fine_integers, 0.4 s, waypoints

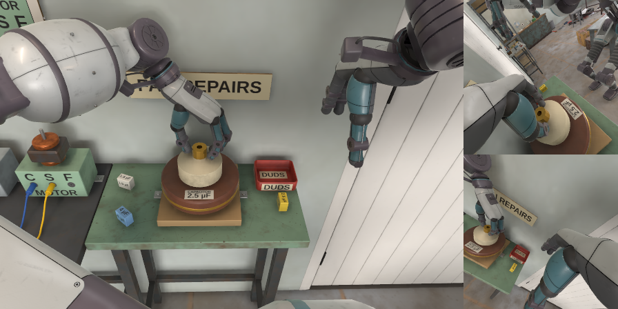R 506 57 1119, 0 0 -100, 100 0 0, 119, tips 21 -14 152, 30 130 154, 6 130 155. L 641 311 960, 0 1 -100, 16 99 1, 38, tips 21 -29 153, 33 -87 154, 9 -87 154. Base. Camera 75 273 1432, 75 -5 -65, -3 -100 4
50596,5742,111915,-22215,-22204,-4,11900,2126,-1359,15190,2996,12960,15360,573,13026,15451,64130,31070,96038,-2503,-31311,-112,3785,2123,-2855,15281,3335,-8670,15430,914,-8689,15435,0,0,0

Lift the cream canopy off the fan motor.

50545,5757,111946,-22217,-22206,-8,11900,2125,-1353,15192,2996,12954,15362,572,13023,15453,64116,31075,96038,-1923,-31350,-115,2567,2127,-3340,15294,3336,-8087,15434,912,-7995,15438,10,0,2
